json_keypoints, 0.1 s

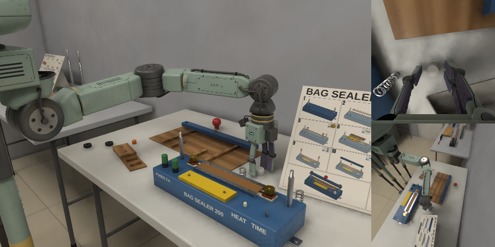R 725 -350 25, -1 0 -100, 99 -16 -1, 51. Base. Camera 17 -796 462, 64 69 -33, 73 -69 -4
{"arm": {"points": [726.0, -349.8, 145.0, 690.3, -344.3, 25.3, 760.0, -355.5, 24.8]}, "base": [0.0, 0.0, 0.000]}

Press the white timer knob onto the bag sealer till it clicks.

{"arm": {"points": [725.5, -348.9, 142.1, 690.1, -343.6, 22.2, 759.8, -354.8, 21.9]}, "base": [0.1, 0.0, 0.000]}
